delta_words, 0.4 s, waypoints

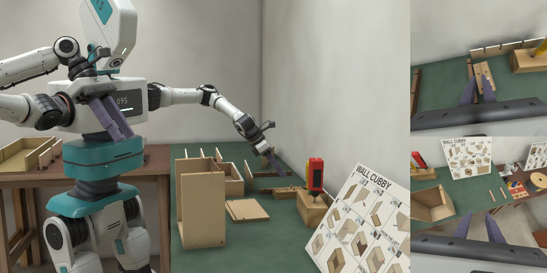R -211 194 1015, 54 82 -20, -35 0 -94, 40. L 304 481 1612, 57 82 1, 2 0 -100, 18. Base. Camera 577, 0 20 98, 100 2 0

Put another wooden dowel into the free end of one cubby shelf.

L right 41 down 28 near 1 tipaway 0
